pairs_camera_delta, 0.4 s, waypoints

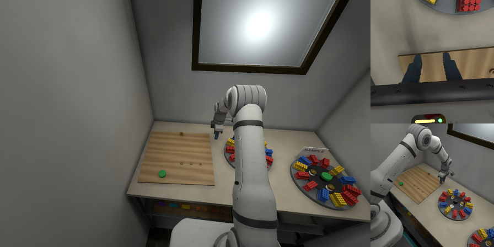R 204 78 968, -1 74 67, -6 67 -74, 37. Base. Camera 807, 0 -74 -67

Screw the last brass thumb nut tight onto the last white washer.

position x=-59 y=-13 z=+16 rotation rx=+0.0 ry=-23.9 rz=-22.1
